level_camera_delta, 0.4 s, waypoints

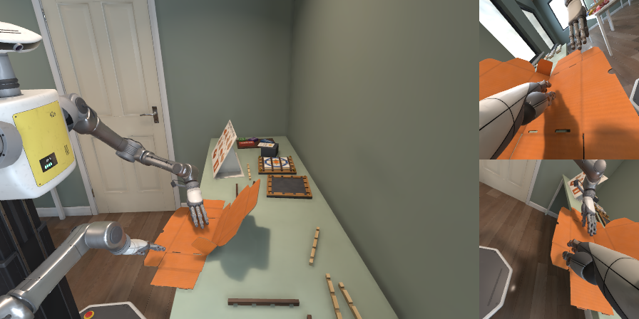R -378 703 701, -4 99 -11, 40 12 91, 38, tips 30 104 101, 28 155 104, 5 162 114, -19 157 105. L -226 744 1040, 6 99 -14, -35 15 93, 37, tips 30 -105 101, 29 -155 105, 6 -161 115, -19 -157 105. Base. Camera 1524, -1 39 92, 100 2 0

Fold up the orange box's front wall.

R410547549522512490501t500500499i500501499m500502497r500500500 L538498515506545502501t500499500i500500499m499496496r500500500 B500500500
